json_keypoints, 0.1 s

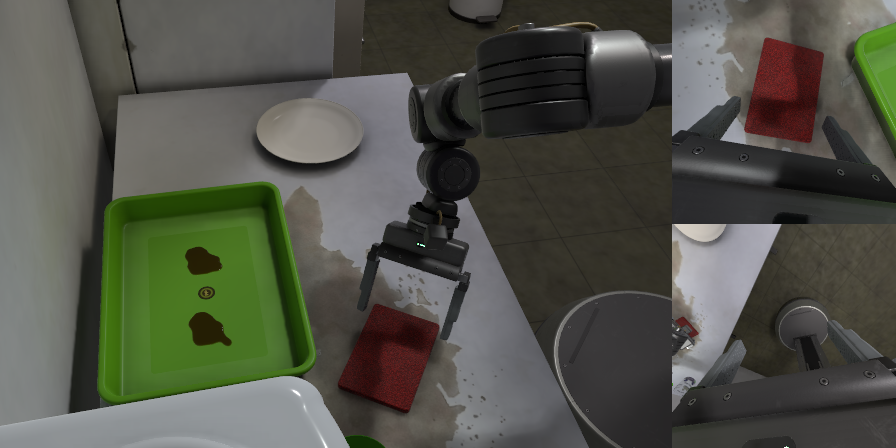R 448 89 1129, 0 0 -100, 0 -100 0, 110. L 399 573 777, -11 57 -81, 98 20 1, 110. Camera 181 1109 1521, 38 -60 -71, -83 -56 3
{"right": {"points": [448.1, 89.5, 1248.9, 448.0, 154.4, 1128.9, 448.1, 24.4, 1129.0]}, "left": {"points": [412.3, 504.1, 874.6, 462.4, 586.1, 777.7, 335.1, 560.2, 777.0]}}

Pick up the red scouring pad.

{"right": {"points": [448.1, 89.6, 1248.9, 448.0, 154.5, 1128.8, 448.1, 24.5, 1128.9]}, "left": {"points": [412.3, 504.5, 861.4, 462.6, 586.3, 764.4, 335.2, 560.4, 763.7]}}
